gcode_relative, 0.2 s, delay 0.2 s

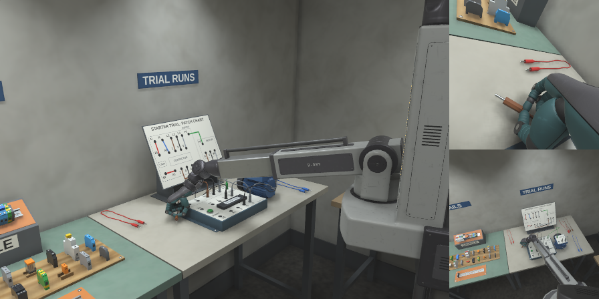R 794 65 10, -10 16 -98, 87 49 -1, 0, tips 19 42 102, 21 54 103, 7 32 77, -9 29 70, -17 31 60. Base. Camera 33 1213 667, 41 -87 -26, -91 -42 -1

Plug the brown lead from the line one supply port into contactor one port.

G91 G1 X0.2 Y-0.7 Z1.3 A0.0 B0.0 C0.0 S0.2
M100 (thumb) -0.1 -2.0 1.0
M100 (index) -0.1 0.8 1.0
M100 (middle) 0.0 1.4 1.6
M100 (ring) 0.1 1.4 0.0
M100 (little) 0.7 0.8 3.2
